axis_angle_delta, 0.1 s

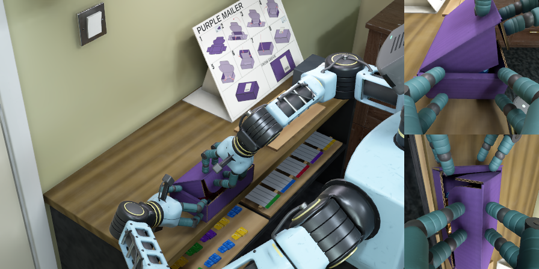R 460 64 913, 51 4 -86, 86 7 51, 22, tips 18 -15 129, 19 24 130, -19 24 130, -19 -14 129. L 486 140 851, 9 -90 -43, -100 -10 0, 60, tips 18 38 130, 19 -39 131, -19 -38 131, -19 38 131. Base. Camera -275 907 1879, 54 -58 -61, -73 -69 1

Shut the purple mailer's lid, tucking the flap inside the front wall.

right position: 0.4 0.1 -0.6; rotation: 0.09 -1.00 0.00 12.0; gripper: 0.5; thumb: 0.0 0.3 0.0; index: 0.0 -0.3 -0.1; middle: 0.0 -0.3 -0.1; ring: 0.0 0.2 -0.1
left position: -0.1 0.0 -0.9; rotation: 0.91 0.17 -0.39 1.3; gripper: 6.6; thumb: -0.3 0.4 0.0; index: 0.0 -0.1 0.1; ring: 0.0 0.1 0.0
base: 0.0 0.0 0.0
